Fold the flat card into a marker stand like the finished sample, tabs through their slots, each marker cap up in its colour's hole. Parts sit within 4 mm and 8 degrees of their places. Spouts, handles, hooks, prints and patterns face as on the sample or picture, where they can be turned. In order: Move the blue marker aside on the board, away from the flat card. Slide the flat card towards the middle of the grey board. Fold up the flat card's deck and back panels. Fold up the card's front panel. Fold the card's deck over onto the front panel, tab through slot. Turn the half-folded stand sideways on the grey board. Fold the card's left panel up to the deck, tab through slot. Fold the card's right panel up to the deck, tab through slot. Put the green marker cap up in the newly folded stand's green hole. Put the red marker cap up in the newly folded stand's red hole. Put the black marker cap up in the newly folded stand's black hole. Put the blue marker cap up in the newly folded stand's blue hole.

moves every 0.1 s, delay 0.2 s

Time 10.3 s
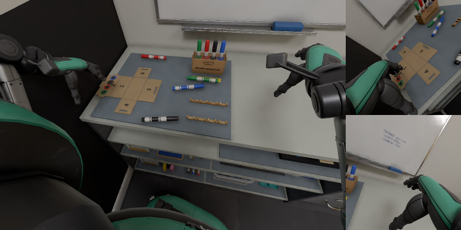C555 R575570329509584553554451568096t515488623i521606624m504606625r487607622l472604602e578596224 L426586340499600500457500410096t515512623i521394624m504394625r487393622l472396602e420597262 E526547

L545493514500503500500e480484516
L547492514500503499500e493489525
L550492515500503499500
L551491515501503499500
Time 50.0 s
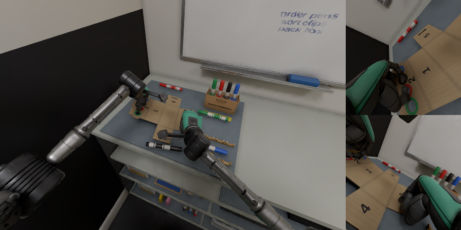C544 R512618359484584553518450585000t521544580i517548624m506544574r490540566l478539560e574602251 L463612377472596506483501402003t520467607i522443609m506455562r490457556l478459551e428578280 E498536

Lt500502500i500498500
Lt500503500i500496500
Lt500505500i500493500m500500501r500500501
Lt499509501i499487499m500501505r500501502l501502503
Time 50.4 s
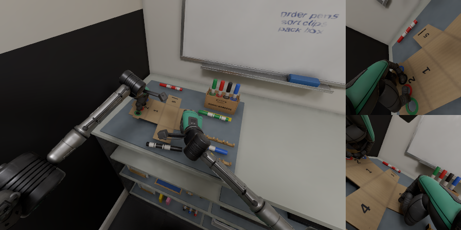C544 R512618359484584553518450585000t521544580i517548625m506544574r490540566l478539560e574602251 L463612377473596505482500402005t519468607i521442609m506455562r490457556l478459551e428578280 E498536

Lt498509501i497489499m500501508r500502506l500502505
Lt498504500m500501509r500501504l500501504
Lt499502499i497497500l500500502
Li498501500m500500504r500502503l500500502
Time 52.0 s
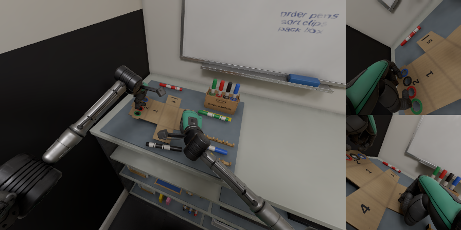C544 R512618359483583552518450585000t521544580i517548624m506544574r490540566l478539560e573602251 L464606376481598508482505402018t517476606i517430608m506457574r490460566l479461559e426578279 E498536

L475497503511499470500
L476498503511499469500
L476499504511500470500
L479499503509499476500
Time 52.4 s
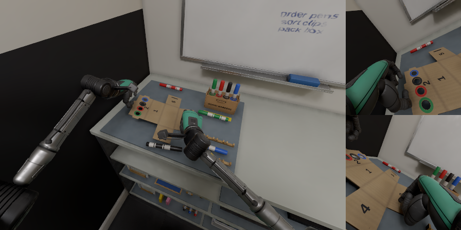C544 R512618359483583552518450585000t521544580i517548624m506544574r490540566l478539560e574602251 L455603378524594525491528405018t517476606i517430608m506457574r490460566l479461559e414587264 E498536

L486500503506499484500
L494501502502500492500
hold
L500501501500500500500
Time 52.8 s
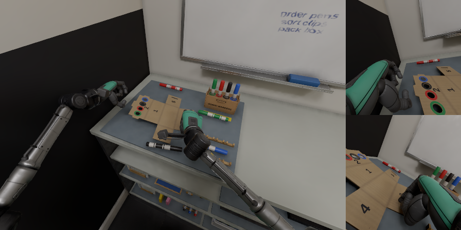C544 R512618359484584552518450585000t521544580i517548624m506544574r490540566l478539560e574602251 L448602379549579536501540408018t517476606i517430608m506457574r490460566l479461559e412589259 E498536

hold
hold
Lt508496502i500494503m500500503
Lt532480502i500472509m499494524r500502510l500500502
Lt547460492i503446502m497457550r497481544l498496525
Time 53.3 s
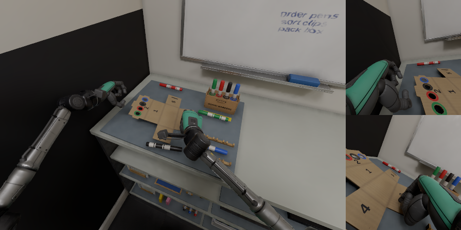C544 R512618359483583552518450585000t521544580i517548624m506544574r490540566l478539560e574602251 L448602379551578536502541409018t517476606i517430608m506457574r490460566l479461559e411589259 E498536

Lt542444478i505442490m493404533r493433552l489467544
Ri501496498 Lt515441467i508456481m495400505r493399523l485429532
Lt492454472i508478485m503435483r495417494l484421502
Ri500496498 Lt490475482i505494495m505481488l488455490
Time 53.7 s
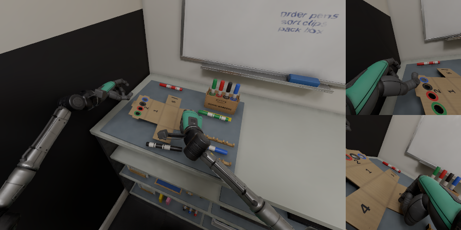C544 R512618359483583552518450585000t521544580i517548624m506544574r490540566l478539560e574602251 L448602379551578536502541409034t569432597i520372609m500393626r486424620l478446596e411589259 E498536

Ri500497499 Lt493493496i500506507m504497497r500490491
Lt496512509i493530523m501524513r501511507l500503502
Lt490527515i490561528m500577510r503561515l503528512
Ri500498499 Lt479540511i494577519m502598474r506594487l511566498
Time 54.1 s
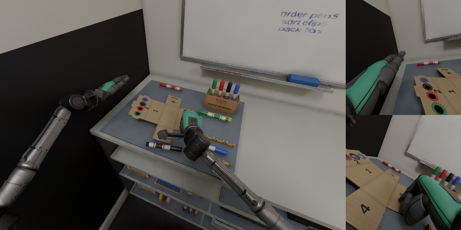C544 R512618359483584552518450585000t521544580i517547624m506544574r490540566l478539560e574602251 L448602379551578536502541409025t560398574i526360601m504354609r483361604l462385592e411589259 E498536

Lt468545498i498561505m502574455r506581456l515571470
Ri500499499 Lt474532494i501534497r504540449l510547459
Lt483520493i500511498l506514470
Ri499500500 Lt494507499i500504499m501501494l503501490
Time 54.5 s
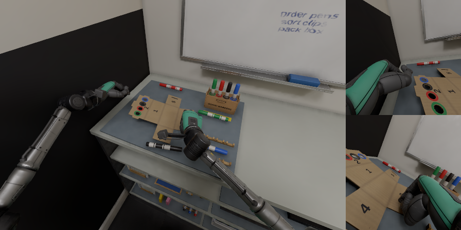C544 R512618359483584552518450585000t521544580i517547624m506544574r490540566l478539560e574602251 L448602379551578536502541409000t539435587i517436628m505452593r489452596l472448593e411589259 E498536

Ri499501500 Lt496504498i500505499m501501496r500500497l501500495
L501505500t498502499l500499496
Ri499501500 L502510500
L504518499499500499500
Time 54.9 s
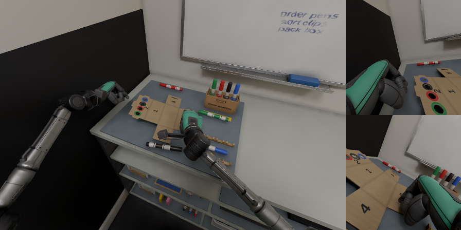C544 R512618359483584552518450585000t521544580i517548624m506544574r490540566l478539560e574602251 L448602379551578536502541409000t523454582i517449625m506456576r490460567l477462563e411589259 E498536

L505522499
L507521499
Ri499502500 L508515499
Ri499503500 L508508499
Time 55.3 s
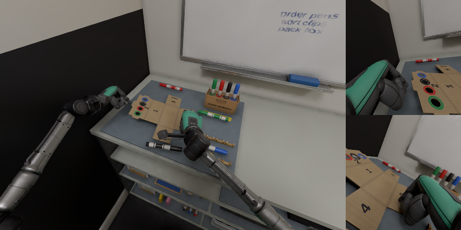C544 R512618359483584552518450585000t521544580i517548624m506544574r490540566l478539560e574602251 L450609378551578536503540408000t521455580i517452625m507457574r490460566l477461560e413591257 E498536

R500506500 L506504500
R500501500i499504500 L503501500
R500494500498500500500
R498486502499501499500i499504500
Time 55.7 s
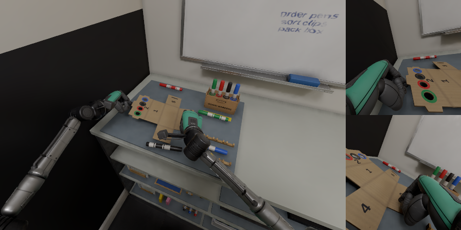C544 R512618358484584552518451585000t521544580i517549625m506544574r490540566l478539560e574602251 L453612378552578536503540408000t521455580i517452625m507457574r490460566l477461560e414592257 E498536

R494481504500503499500i499503501 L500500500
R487484508501508498500i500501500
R481492513503513496500i500499500e467497520
R475498518505516495500e462492528
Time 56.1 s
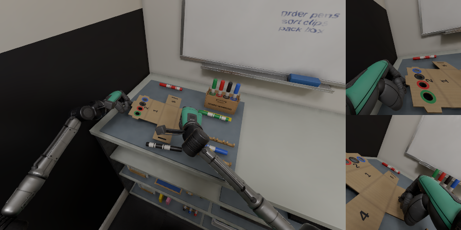C544 R510612359486585552520451585000t521544580i517549625m506544574r490540566l478539560e568602254 L453612377551578536503540408000t521455580i517452625m507457574r490460566l477461560e414592256 E498536

R473500520505518495500e455488528
R476500516504515496500e458487522
R483499510504511497500e471488516
R492500505e486492510
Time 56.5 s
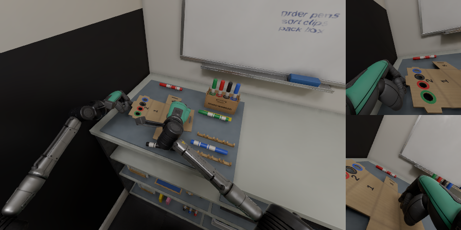C544 R502612366502582557534446577000t521544580i517548625m506544574r490540566l478539560e556599262 L453612377551578535503540408000t521455580i517452625m507457574r490460566l477461560e414592256 E498536

R497500502501502500500
hold
hold
R501504500500499500500 L500501499500499500500
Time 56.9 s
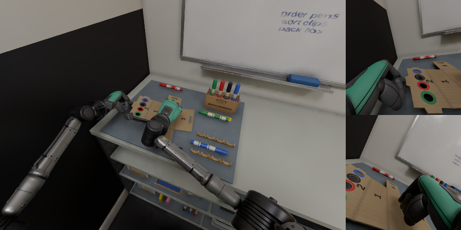C544 R498612369510580559540442571000t521544580i517548624m506544574r490540566l478539560e548596267 L453612377551578536503540408000t521455580i517452625m507457574r490460566l477461560e415592256 E498536

R501508501501499500500 L500502498
R501509501
R499507501
R498505500
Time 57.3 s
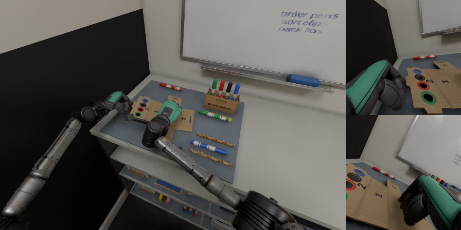C544 R498614369510579560539442571000t521544580i517548624m506544574r490540566l478539560e548596266 L453613377551578536503540408000t521455580i517452625m507457574r490460566l477461560e415593256 E498536

R499503500 L501499500
R500502500 L502499499
R500502500 L503498499
R499502500
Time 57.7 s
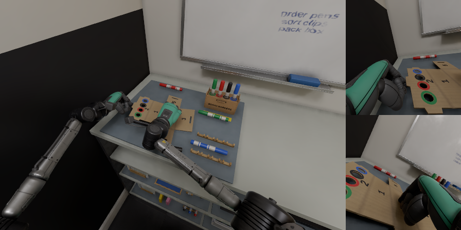C544 R497616370509579560539442571000t521544580i517548624m506544574r490540566l478539560e548596266 L453613377551578536503540408000t521455580i517452625m507457574r490460566l477461560e415593256 E498536

R499502500 L502498500i500501500
R499502500
R499503500 L502498500
hold
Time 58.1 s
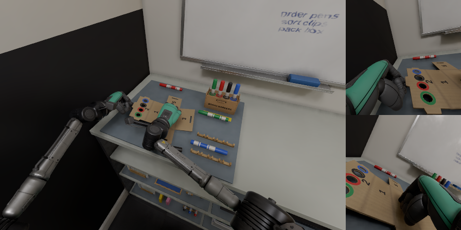C544 R497616370510579560539442571000t521544580i517548625m506544574r490540566l478539560e547596266 L454612377551578536503540408000t521455580i517452625m507457574r490460566l477461560e415593256 E498536

R500503500 L503499500
R500503500 L503499499
R500503500 L503499499
hold
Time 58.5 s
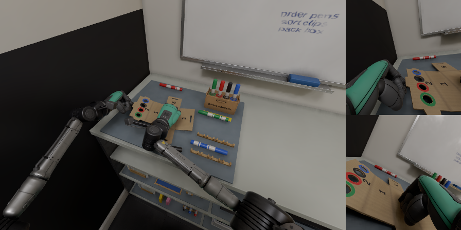C544 R497617370510579560539442571000t521544580i517549625m506544574r490540566l478539560e547596266 L454612377551578536503540408000t521456580i517453624m507457574r490460566l477461560e415593256 E498536

hold
Ri500498499
R499503501
R499505501i501497499 Li500499500
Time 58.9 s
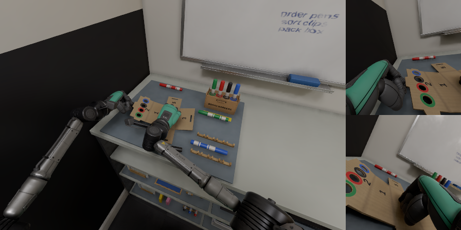C544 R497617370510579560539441571000t521544580i517549625m506544574r490540566l478539560e547596266 L454612377551578536504540408000t521456580i517453624m507457574r490460566l477461560e415593256 E498536

R500505500
R500505500i500499500
Ri500498499 Li500498501
Ri500496499
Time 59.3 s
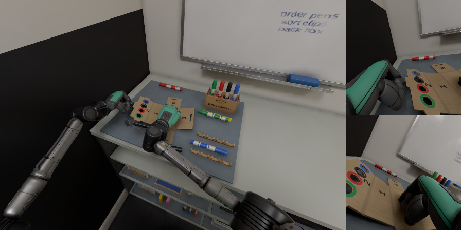C544 R497618370510579560540441571000t521544580i517549625m506544574r490540566l478539560e547596266 L454612377551578536503540408000t521456580i517453624m507457574r490460566l477461560e415593256 E498536

Li499497501
hold
hold
R500505500
Li500501500
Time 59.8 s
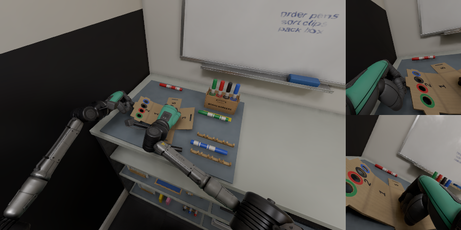C544 R497618370510579560539441571000t521544580i517549625m506544574r490540566l478539560e547596266 L455612377551578536503540408000t521456580i517451625m507457574r490460566l477461560e415593256 E498536

R500506500i501495498
R500507500
hold
R500508501
Li500501500
hold
Ri501493497
hold
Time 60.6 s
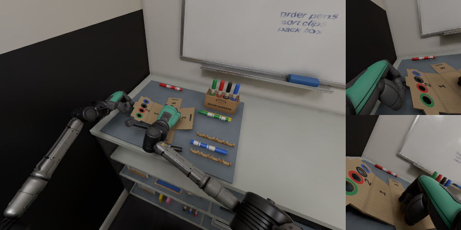C544 R497619370510579561539441570000t521544580i517550625m506544574r490540566l478539560e547596267 L455612377551578536503540408000t521456580i517452625m507457574r490460566l477461560e415593256 E498536

Ri501492497 L501500501
Ri502490496 L503497500
Ri502489496 L505492499500502500500
Ri502488496 L510486499499505501500
Ri502488495 L516480498499508501500
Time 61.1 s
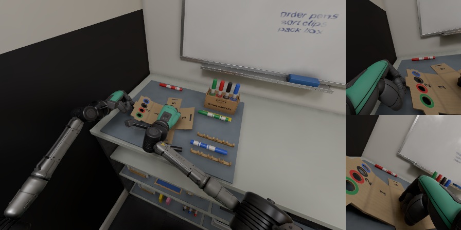C544 R497619370510579561539441570000t521544580i517550625m506544574r490540566l478539560e547596267 L455611377551578536503540409000t521456580i517452625m507457574r490460566l477461560e416593256 E498536

Ri502487494 L520478497500511502500
L522480497500512503500
Ri502488495 L524482498500512504500
Ri502489495 L526483498501512503500
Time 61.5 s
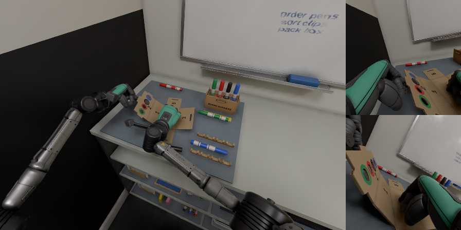C544 R497618370510579561540441570000t521544580i517549625m506544574r490540566l478539560e547596267 L463601375554579528489540409000t521456580i517453624m507457574r490460566l477461560e414590261 E498536

L528485497501511503500
Ri502488495 L529487496501509504500
Ri502489495 L529489496501506504500
L528492496
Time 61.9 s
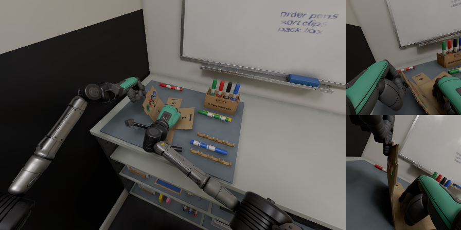C544 R497618370510579561539441570000t521544580i517549625m506544574r490540566l478539560e547596267 L474595374553582521473540412000t521456580i517453624m507457574r490460566l477461560e416587266 E498536

Ri502488495 L522495497500500502500i500499500
Ri502489496 L515497499
L507498500i500498500
Ri503487494
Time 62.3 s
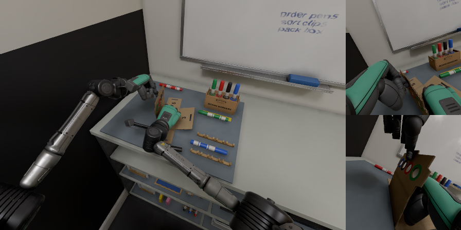C544 R497618370510579561539441570000t521544580i517549625m506544574r490540566l478539560e547596267 L483592372551583520470540413000t521456580i517454624m507457574r490460566l477461560e419586268 E498536

Ri503486494
L500501501
Ri503486493 Li499497501
Ri503487494 Li499496501
hold
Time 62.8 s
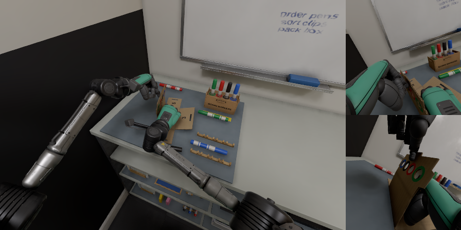C544 R497618370510579561540441570000t521544580i517548625m506544574r490540566l478539560e547596267 L484592372551583521470540413000t521456580i518454624m507457574r490460566l477461560e420586269 E498536

Ri503486494 Li499496501
Li499495501
Ri503485493
Ri503487494 L500501502i499495501
L500502503i499494501
Ri503486494
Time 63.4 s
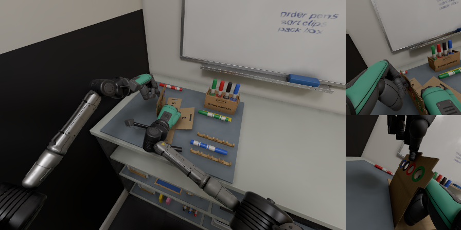C544 R497618370510579561540441570000t521544580i517548624m506544574r490540566l478539560e547596267 L484592372551583521470540413000t521456580i517453624m507457574r490460566l477461560e420586269 E498536

Ri503487494 Li499494501
Li499493501
Li499493502
Ri503486493 L498501501i499492502
Ri503485493 L494501502i499493501
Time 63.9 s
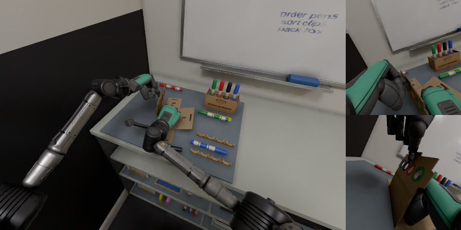C544 R497618370510579561540441570000t521544580i517548624m506544574r490540566l478539560e547596267 L484592372551583521470540413000t521456580i517452625m507457574r490460566l477461560e420586269 E498536

Re504499503 L487503504500500499500
Ri503486494 L479506505499499497500
R499508499 L471510506499496496500
R500506499498499500500i503485493 L466513506499493496500
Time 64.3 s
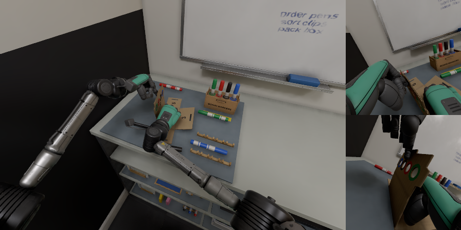C544 R497618370510578561540441570000t521544580i517548624m506544574r490540566l478539560e547596268 L479593373553583521472540413000t521456580i517449625m507457574r490460566l477461560e418586268 E498536

R500502499i503487494e505498503 L466517506499490496500
R500497498498499500500 L470517505499489496500
R498492498497498499500i502488494 L475517504499489497500i499497500
R493489497495494497500 L479515502499490498500i500501500
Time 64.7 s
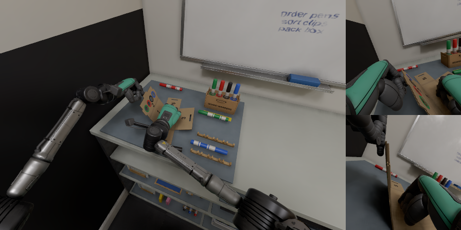C544 R497618370509579560539441571000t521544580i518543622m506544574r490540566l478539560e549595268 L467598375554580526483540410000t521456580i517449625m507457574r490460566l477461560e415588264 E498536

R487487497493491495500i500501501 L483512501500492498500i500502499
R481490496491489493500i499507503 L489509501500495499500
R480494496491489493500i499507503 L493506501500497499500i500501500
R484496496493491494500i499505502
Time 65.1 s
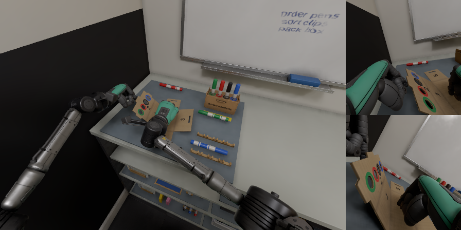C544 R493614368508583555529446579000t521544580i519539621m506544574r490540566l478539560e550595269 L459604376553578532496540408000t521456580i517451625m507457574r490460566l477461560e414591259 E498536

R490498498495494496500i498506503
R496499499
hold
hold
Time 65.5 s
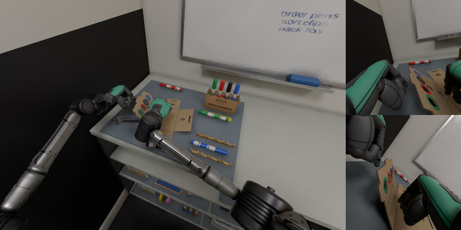C544 R487612367509587548515452586000t521544580i517547624m506544574r490540566l478539560e547593271 L458605376553578533498540408000t521456580i517452625m507457574r490460566l477461560e414591258 E498536

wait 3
L500499499
hold
L500500499
hold
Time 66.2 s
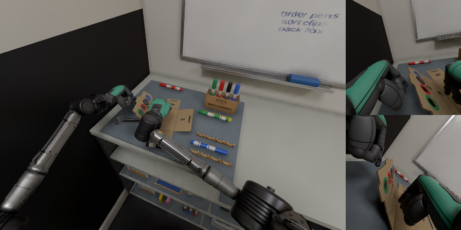C544 R487612367509588548515452586000t521544580i517547624m506544574r490540566l478539560e547593271 L458605376553578533498540408000t521456580i517452625m507457574r490460566l477461560e414591257 E498536

hold
R495502495501500500500 L505494494500503501500
R491504491502500500500 L508490489500506502500
R491504493e498499501 L505494491500505502500
R494502498e501496506 L499502497500503501500
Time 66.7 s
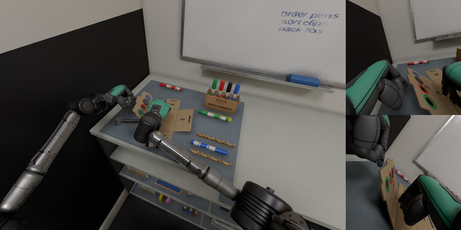C544 R486613366509587548515451586000t521544580i517547624m506544574r490540566l478539560e547593271 L459603374553579531495540408000t521456580i517452625m507457574r490460566l477461560e414591257 E498536

R496502501e501495507 L496506501
R497503501e501496505 L496507502500501500500
R498503500e500497503 L496507501i500501500
R498504500i500502501e498499501 L497507500500501500500
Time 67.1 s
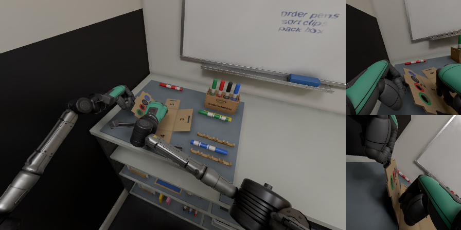C544 R483614365509587549516450585000t521544580i517547624m506544574r490540566l478539560e547592272 L459604373554579529491540409000t521456580i517452625m507457574r490460566l477461560e412590257 E498536

R497505500e498498502 L498507500
R497505501e500497504 L498508501500501500500
R497506502e501496505 L499509501500501500500
R498507501e501497505 L500509501
